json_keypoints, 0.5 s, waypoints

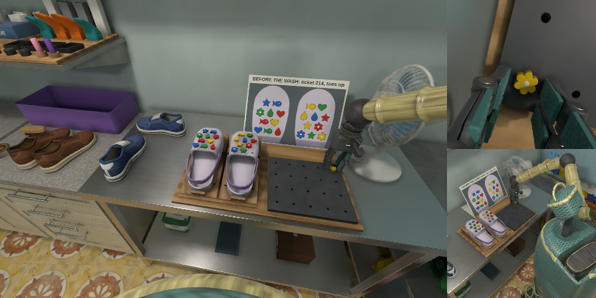R 797 -156 46, 0 0 -100, -22 98 0, 35. Base. Camera 127 31 614, 68 29 -67, 39 -92 0
{"arm": {"points": [796.4, -156.1, 166.5, 802.6, -183.0, 46.5, 790.5, -129.3, 46.4]}, "base": [0.0, 0.0, 0.000]}

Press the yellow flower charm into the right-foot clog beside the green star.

{"arm": {"points": [796.2, -155.6, 168.3, 800.2, -172.8, 48.3, 792.6, -138.7, 48.3]}, "base": [-0.1, 0.0, 0.000]}
